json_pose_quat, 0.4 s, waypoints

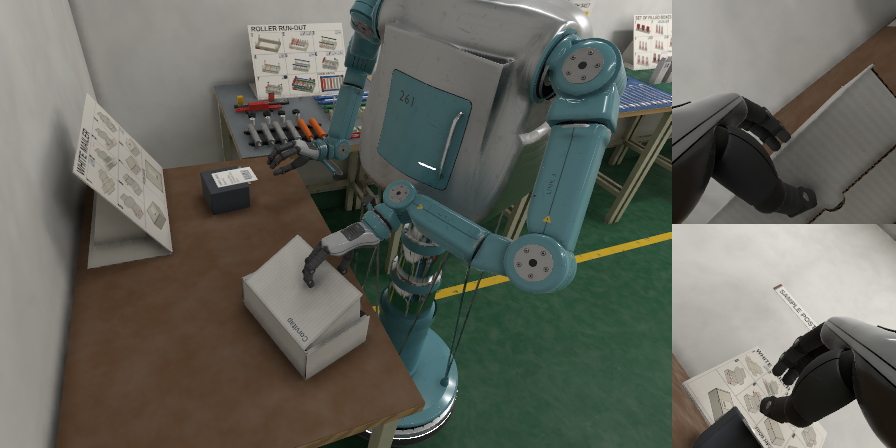R 210 -393 120, 89 -18 -42, 45 20 87, 26, tips 15 26 125, 21 67 125, 4 67 125. L 369 23 124, 35 -6 -94, -93 12 -35, 58, tips 15 -10 124, 21 -83 125, 4 -83 125. Base. Camera 789 501 766, -53 -58 -62, -77 64 7
{"right": {"position": [0.210, -0.393, 0.120], "rotation": [0.460, 0.569, 0.623, 0.276], "gripper": 0.026, "thumb": [0.015, 0.026, 0.125], "index": [0.021, 0.067, 0.125], "middle": [0.004, 0.067, 0.125]}, "left": {"position": [0.369, 0.023, 0.124], "rotation": [0.113, -0.648, 0.741, -0.138], "gripper": 0.058, "thumb": [0.015, -0.010, 0.124], "index": [0.021, -0.083, 0.125], "middle": [0.004, -0.083, 0.125]}, "base": [0.000, 0.000, 0.000]}

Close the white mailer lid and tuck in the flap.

{"right": {"position": [0.195, -0.453, 0.104], "rotation": [0.399, 0.683, 0.517, 0.329], "thumb": [0.015, 0.026, 0.124]}, "left": {"position": [0.364, 0.022, 0.118], "rotation": [0.061, -0.655, 0.750, -0.077], "thumb": [0.015, -0.011, 0.124], "index": [0.021, -0.084, 0.125], "middle": [0.004, -0.084, 0.125]}, "base": [-0.001, 0.000, 0.000]}
